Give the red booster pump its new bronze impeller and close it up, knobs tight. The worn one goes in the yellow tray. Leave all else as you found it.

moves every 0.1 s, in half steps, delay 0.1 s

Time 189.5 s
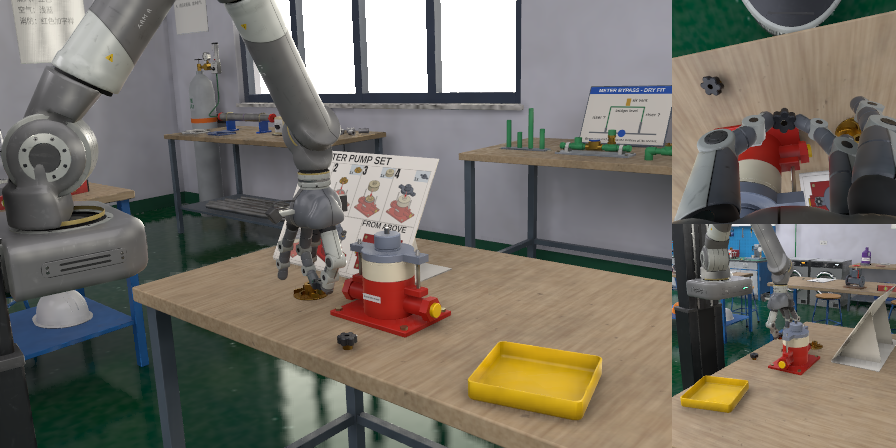C513 R490602562500600500447500585025t500475676i530595676m500523677r470596676e452450525

R487554487
R496532496500500500500
R500514500
R500504500
hold
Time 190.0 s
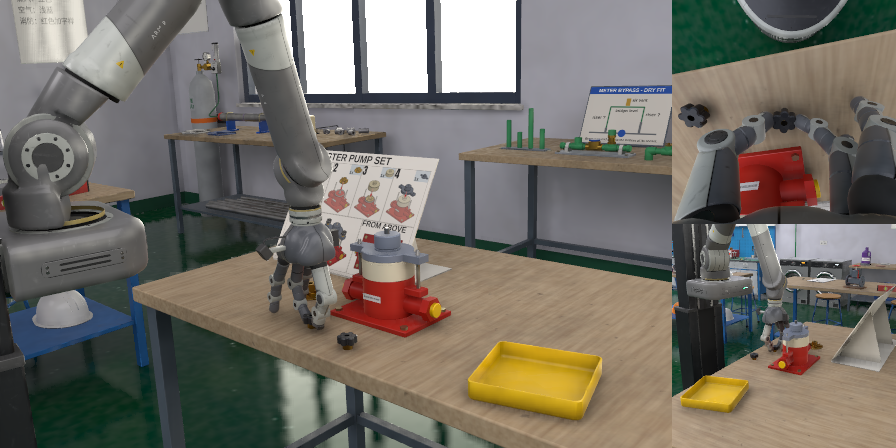C513 R486615559500600500447500585025t500475676i530595676m500523677r470596676e458456529

hold
R502500500t500506498m500492498r500499500
R502502500t500502499m500497499
Rt500499500m500501500r500501500
R500498500t500498500m500502500r500501500
R500496500t500496500m500503500
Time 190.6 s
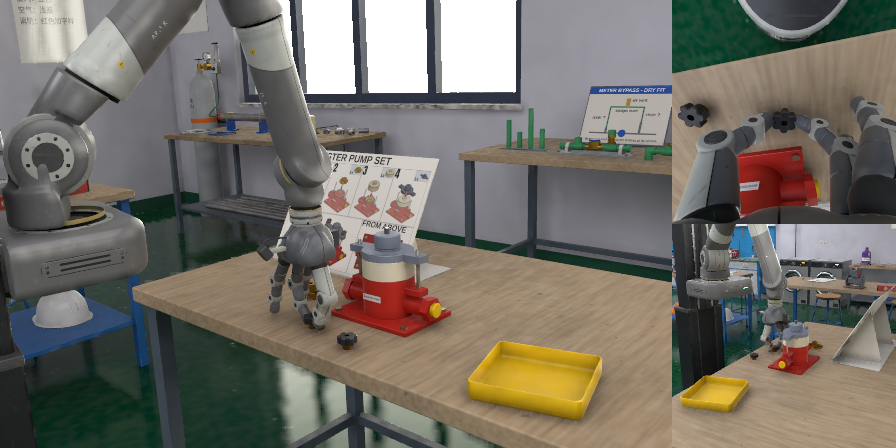C513 R486615559500600500447500585027t500474676i530595676m500525678r470596676e458456529

R500492500t500495500m500504500
R500474500t500487500i500514493m500512500r500514492
R500452500500504500500t500487500i500517491m500513500r500521487
R502428500500524500500i500517490r500520487
R506408502500548500500i500516489r500514490
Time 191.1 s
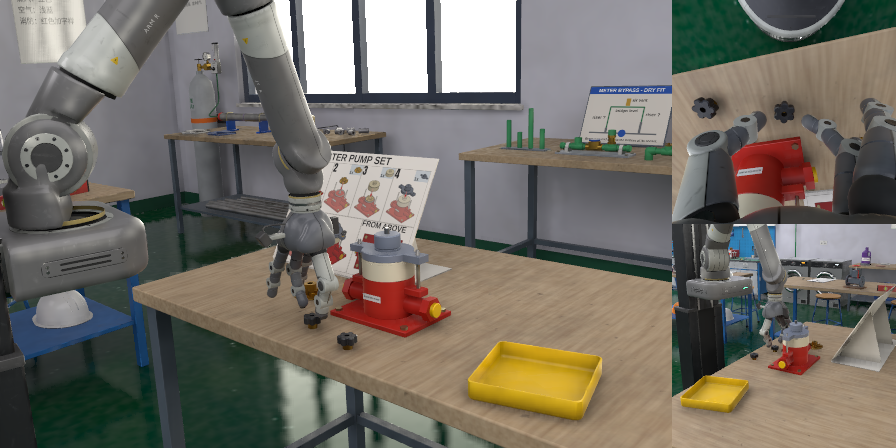C513 R486607559500600500450500587051t500462676i530608669m500537678r470611668e454453526

R514398505500558502500i500514490r500510492
R525396508500558502500i500510492
R543402513500558502500
R560412519498558502500i500502498r500502498
R576430524498558502500i500504496
